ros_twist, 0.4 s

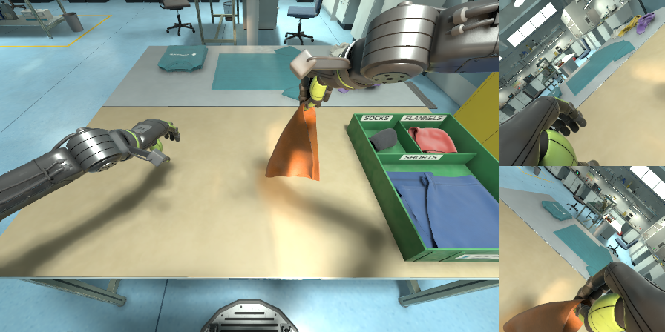R 495 -128 1171, 19 4 -98, 96 19 20, 0, tips 16 48 121, 20 58 126, 4 54 124, -13 50 122, -27 53 109. L 519 221 1018, 33 -8 -94, -91 24 -33, 50, tips 15 -15 125, 21 -79 125, 4 -80 126, -13 -80 121, -27 -82 109. Base. Head 0 50. Camera 100 -3 1439, 64 0 -77, 0 -100 0

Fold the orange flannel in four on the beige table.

right_twist: {linear: {x: 0.000, y: 0.000, z: 0.000}, angular: {x: 0.00, y: 0.00, z: 0.00}}
right_gripper: {position: 0.000}
right_thumb: {thumb_x: 0.000, thumb_y: 0.000, thumb_z: 0.000}
right_index: {index_x: 0.000, index_y: 0.000, index_z: 0.000}
right_middle: {middle_x: 0.000, middle_y: 0.000, middle_z: 0.000}
right_ring: {ring_x: 0.000, ring_y: 0.000, ring_z: 0.000}
right_little: {little_x: 0.000, little_y: 0.000, little_z: 0.000}
left_twist: {linear: {x: 0.000, y: 0.000, z: 0.000}, angular: {x: 0.00, y: 0.00, z: 0.00}}
left_gripper: {position: 0.050}
left_thumb: {thumb_x: 0.000, thumb_y: 0.000, thumb_z: 0.000}
left_index: {index_x: 0.000, index_y: 0.000, index_z: 0.000}
left_middle: {middle_x: 0.000, middle_y: 0.000, middle_z: 0.000}
left_ring: {ring_x: 0.000, ring_y: 0.000, ring_z: 0.000}
left_little: {little_x: 0.000, little_y: 0.000, little_z: 0.000}
cmd_vel: {linear: {x: -0.005, y: -0.111}, angular: {z: -0.027}}
head: {pan: 0.00, tilt: 0.00}
